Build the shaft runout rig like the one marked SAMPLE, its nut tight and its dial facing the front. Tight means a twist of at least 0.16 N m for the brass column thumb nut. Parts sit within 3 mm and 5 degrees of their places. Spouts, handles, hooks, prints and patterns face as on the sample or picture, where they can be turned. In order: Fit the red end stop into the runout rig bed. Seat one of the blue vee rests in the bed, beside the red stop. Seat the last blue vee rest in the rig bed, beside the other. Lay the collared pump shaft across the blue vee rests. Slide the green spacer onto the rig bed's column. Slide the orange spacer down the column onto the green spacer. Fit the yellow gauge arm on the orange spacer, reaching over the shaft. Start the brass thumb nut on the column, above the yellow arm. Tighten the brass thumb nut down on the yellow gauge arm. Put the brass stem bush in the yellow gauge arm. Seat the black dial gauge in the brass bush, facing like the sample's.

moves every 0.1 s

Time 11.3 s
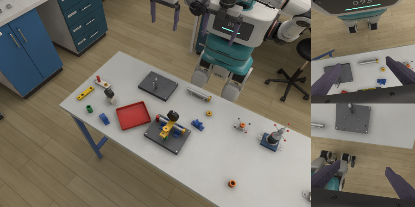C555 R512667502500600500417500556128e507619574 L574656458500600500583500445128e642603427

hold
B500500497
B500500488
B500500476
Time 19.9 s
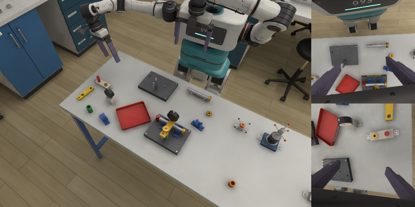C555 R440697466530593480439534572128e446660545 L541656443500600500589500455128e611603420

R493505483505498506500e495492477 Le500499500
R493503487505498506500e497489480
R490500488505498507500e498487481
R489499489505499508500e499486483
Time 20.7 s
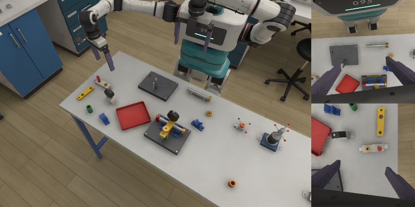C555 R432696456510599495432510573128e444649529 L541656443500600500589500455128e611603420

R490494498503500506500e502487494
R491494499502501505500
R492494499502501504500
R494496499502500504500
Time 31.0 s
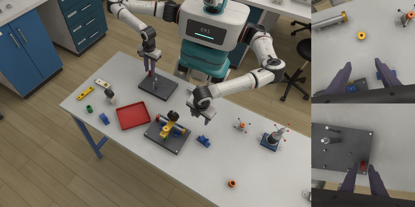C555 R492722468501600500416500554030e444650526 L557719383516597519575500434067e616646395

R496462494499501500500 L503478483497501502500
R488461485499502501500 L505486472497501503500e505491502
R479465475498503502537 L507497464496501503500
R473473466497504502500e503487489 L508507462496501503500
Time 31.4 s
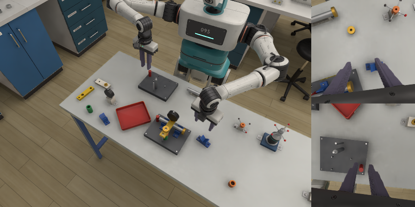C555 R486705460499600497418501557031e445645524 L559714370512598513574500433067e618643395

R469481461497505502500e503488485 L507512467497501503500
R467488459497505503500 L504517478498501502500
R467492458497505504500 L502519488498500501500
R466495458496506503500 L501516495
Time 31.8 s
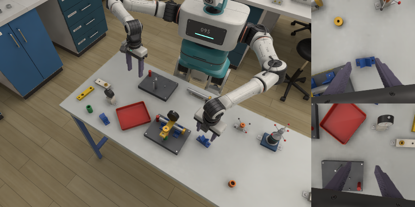C555 R472700442495600494423500563067e446641516 L561721362510599511574500432067e618647394

R466498458496506503500 L501510499
R465500458496505504500e506495476
R466501457496505504500
R466502457496505504500
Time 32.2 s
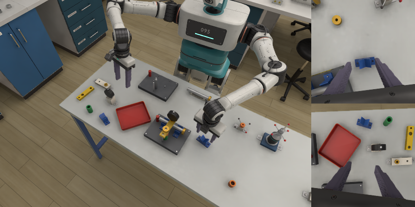C555 R459700426491599490428500569067e449640506 L561723362510599510574500432067e619648394

R466505458496505504500 L499500500
R465507458496505504500
R466510458496505504500
R467516459497505504500
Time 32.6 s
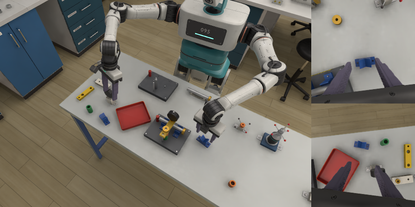C555 R442703406485598486434500575067e453642492 L561723362510599510574500432067e618648394

R469522462497505504500
R475528469497504504500
R482531477497503503500
R489530487
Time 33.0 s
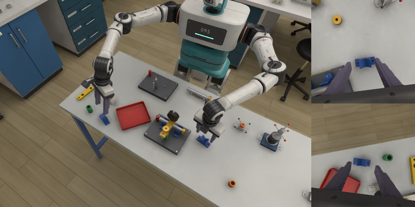C555 R433715394481597485438500579067e460649479 L561723362510599510574500432067e618648394

R495527494499500502500
R498520498
R499512499
R500506500
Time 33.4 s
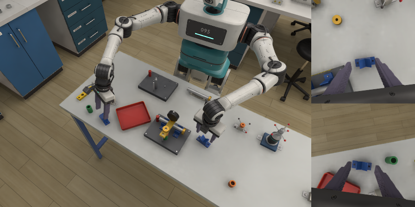C555 R432722393480597484438500578067e460653477 L561723362510599510574500432067e618648394

hold
hold
hold
L501507497
L501514495
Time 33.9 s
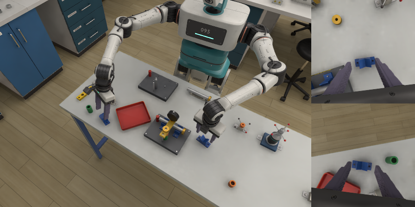C555 R432722393479597484438500578067e460653477 L561724362510599510574500432067e618649394

L501519496
L500518498
L500514499
L500510500
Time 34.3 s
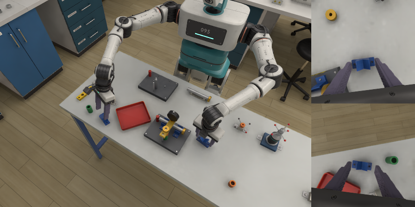C555 R432722393479597484438500578067e460653477 L562732360510599511574500432067e617653393

hold
hold
hold
L500500500499500501460
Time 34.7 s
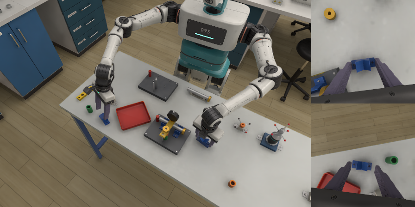C555 R432722393479597484438500578067e460653477 L561733361510599511574500432067e617653393

L500500500500500500460
L500500500500500500460
L500500500500500500460
L500500499500500500460
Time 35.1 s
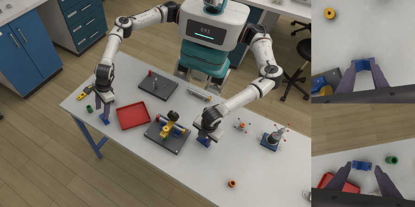C555 R432722393479597484438500578067e460653477 L561733361509599510574500432037e618653393

hold
hold
hold
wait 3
Le502508499
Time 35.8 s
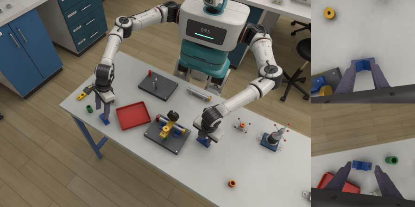C555 R432722393479597484438500578067e460653477 L561733360509599510574500432037e617653393

Le504513499
Le504515499
Le502514499
L500494501
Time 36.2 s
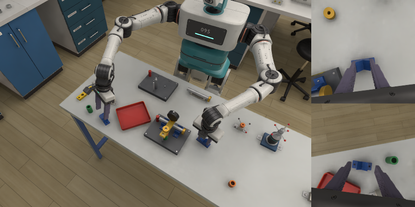C555 R432722393479597484438500578067e460653477 L561733360509599510574500432037e619659393

L500486501
L501476506500499500500
L503469515500497500500
L506470529500491500500
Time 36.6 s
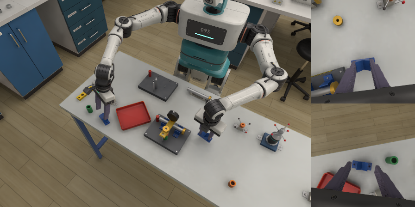C555 R432722393480597484438500578067e460653477 L562722365509599510576500435037e622655393

L507475542500485500500
L507482550501481500500e527488501
L505486553501479500500
L502490555501478500500
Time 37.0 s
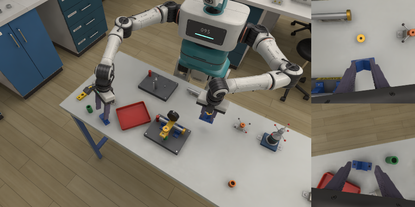C555 R432722393480597484438500578067e460653477 L565715386505599511591500460037e634650393

L498492555502478500500
L494494555502477500500
L491495554501477500500
L486496553501478500500
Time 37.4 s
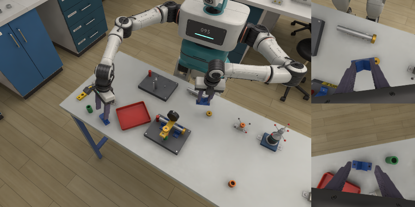C555 R432722393480597484438500578067e460653477 L562713410501599513600500492037e637648394

L481497553501478500500
L476498551501478500500
L473499548501478500500
L469500545501477500500
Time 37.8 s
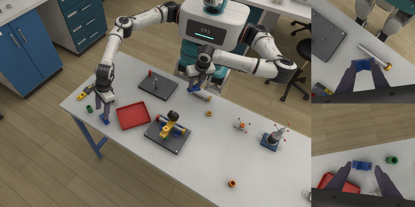C555 R432722393479597484438500578067e460653477 L552713431497599513597500525037e625645394

L465500542501477501500
L461501539501478501500
L458501535500478501500
L455502531500477500500
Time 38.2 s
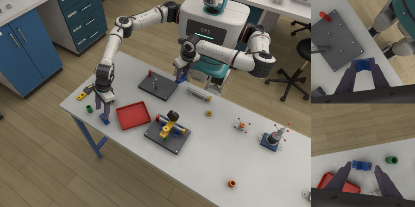C555 R432722393479597484438500578067e460653477 L537713446493599512585500552037e605641398

L453503529500477501500
L453504526500479501500
L454505522500480501500e460497526
L456507517500483501500e464500526
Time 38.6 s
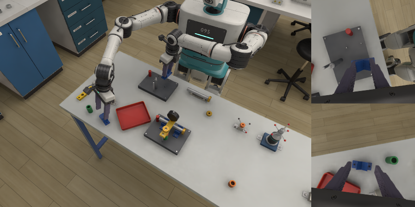C555 R432722393479597484438500578067e460653477 L514716458490599508562500579037e585640409

L460509514500488501500e469504524
L468512511500493501500
L478516506500497501500
L488515502
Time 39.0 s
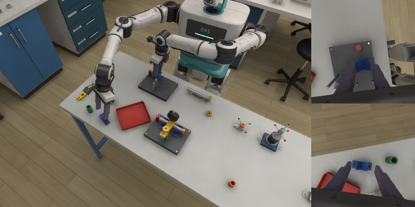C555 R432722393479597484438500578067e460653477 L503721463489599507554500584037e573643418

R500500500 L496511500
L500506500
hold
hold
hold
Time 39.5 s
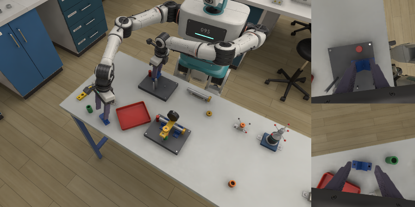C555 R432722393480597484438500578067e460653477 L502724463488599507554500584037e573645418

L499498498500499500500
L498498497
L499499497
L500501499
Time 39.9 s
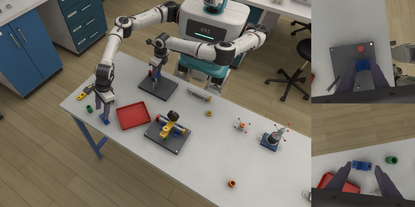C555 R432722393480597484438500578067e460653477 L501724462488599507554500584037e573645418

L500502500
L500503500
L500503500
L500503500
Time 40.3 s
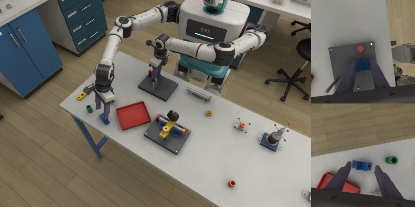C555 R432722393480597484438500578067e460653477 L501726462488599507554500584037e572646418

L500503500
L500503500
L500504500
L500504500
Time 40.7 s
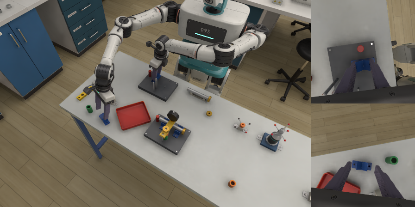C555 R432722393479597484438500578067e460653477 L501728462488599507554500584037e572647418

hold
hold
L500499500
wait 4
R500507499 L500500500500500500512
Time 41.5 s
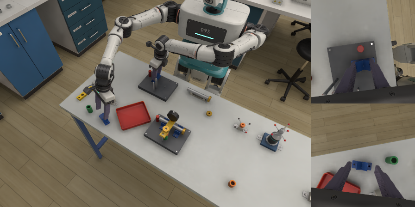C555 R432722393479597484438500578067e460653477 L501728462488599507554500584037e572647418

R499515498
R499521498
R499521498
R500516499
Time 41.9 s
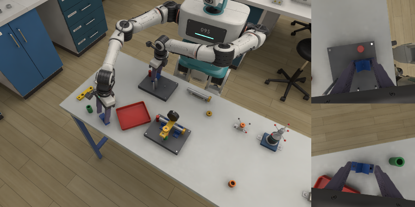C555 R432731392480597484438500578067e461657476 L501728462488599507554500584049e572647418

R500510500
R500504500
hold
R500500500500500499460
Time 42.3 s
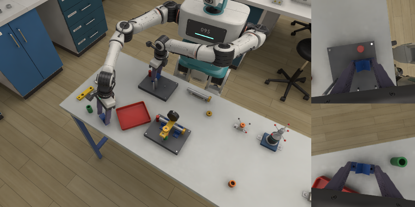C555 R432733392480597484438500578067e461658476 L501728462488599507554500584049e572647418

R500500500500500499460
R501500500500500500460
hold
R500500500500500500460
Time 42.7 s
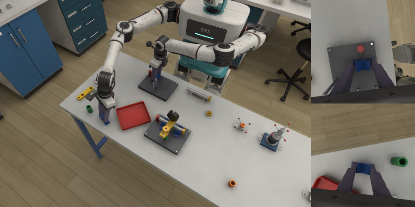C555 R432733392480597484438500578037e461658476 L501728462488599507554500584049e572647418

R499500500500500500490
R500500500500500500490
R500500500500500500490
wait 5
L500494500
R500498500 L500485500
